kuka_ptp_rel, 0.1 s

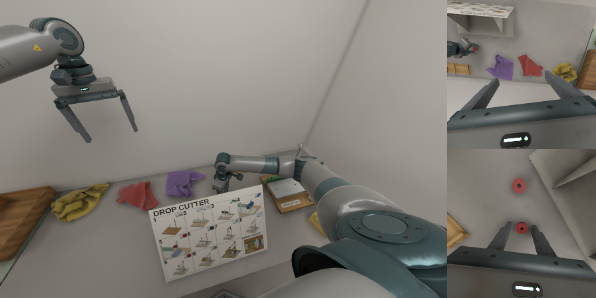R joints 48 43 -69 102 59 -86 21, 550 -256 837, 0 0 -100, -54 84 0, 56. L joints 106 20 -87 74 -77 102 -124, 682 100 1285, 0 0 -100, 0 100 0, 128. Torso joints 835. Base. Camera 132 -40 1570, 68 -35 -65, -46 -89 0

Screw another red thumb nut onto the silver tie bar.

R: PTP_REL {A1 0.07, A2 -0.14, A3 -0.09, A4 -0.08, A5 0.00, A6 -0.26, A7 0.07}
R: GRIP(16.3)
